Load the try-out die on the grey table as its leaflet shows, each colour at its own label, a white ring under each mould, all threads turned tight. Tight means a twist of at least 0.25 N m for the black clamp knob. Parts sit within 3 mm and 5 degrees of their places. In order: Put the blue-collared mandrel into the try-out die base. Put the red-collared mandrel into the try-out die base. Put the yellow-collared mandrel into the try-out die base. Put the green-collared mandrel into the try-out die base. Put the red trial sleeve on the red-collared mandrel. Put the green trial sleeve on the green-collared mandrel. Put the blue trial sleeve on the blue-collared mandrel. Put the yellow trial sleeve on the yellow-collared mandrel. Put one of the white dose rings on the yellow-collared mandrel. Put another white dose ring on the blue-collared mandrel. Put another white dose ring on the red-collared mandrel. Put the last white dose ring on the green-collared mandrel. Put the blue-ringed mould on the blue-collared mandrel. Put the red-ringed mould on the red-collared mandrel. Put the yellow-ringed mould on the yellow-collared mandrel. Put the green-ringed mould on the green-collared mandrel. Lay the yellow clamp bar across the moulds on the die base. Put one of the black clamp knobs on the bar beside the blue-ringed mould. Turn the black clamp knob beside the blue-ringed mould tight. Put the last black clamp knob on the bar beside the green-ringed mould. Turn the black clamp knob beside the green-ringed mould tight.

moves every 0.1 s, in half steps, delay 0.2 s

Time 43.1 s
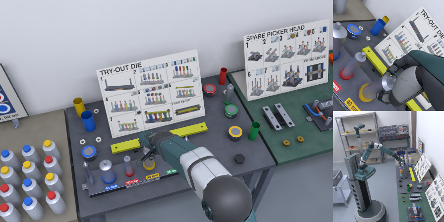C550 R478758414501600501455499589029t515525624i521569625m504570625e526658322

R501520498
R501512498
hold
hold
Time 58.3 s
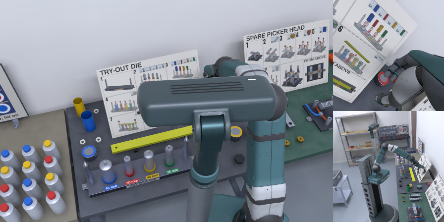C550 R540750491500600499488501599039t515520624i521574626m504574625e557656386

R548532594503508500500
R549532592503508500500
R550530588502508501500
R550528582502508501500
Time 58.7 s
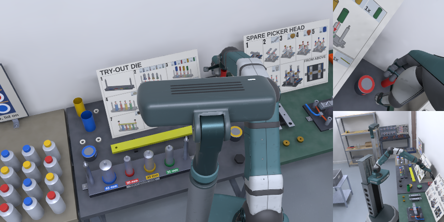C550 R550756511500600499495501600039t515520624i521574626m504574625e559668402

R542526566503506500500
R530520546503504500500
R517512526
R510506510
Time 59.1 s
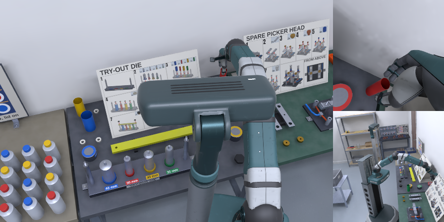C550 R560762529500600499501501600039t515520624i521574626m504574625e563684415

hold
hold
hold
R498516503
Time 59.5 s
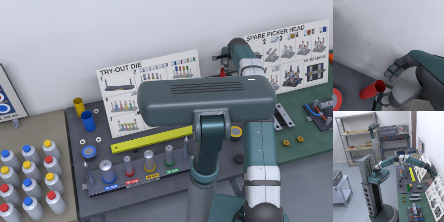C550 R562763532500600500501500600039t515520624i521574626m504574625e564688418

R498530503i500499500
R498538503t500505500i500496500m500499500
R500534500t500502500i500498500m500497500
R500520500t500504500i500497500m500498500
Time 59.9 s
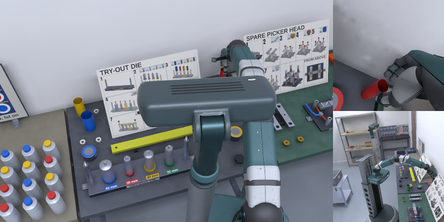C550 R562767533500600500501500600039t515520624i521574626m504574625e564690419

Rt500499500i500500499
R500500500t500499500i500501500
Rt500504500i500495500m500494500
Rt500508500i500490500m500490500
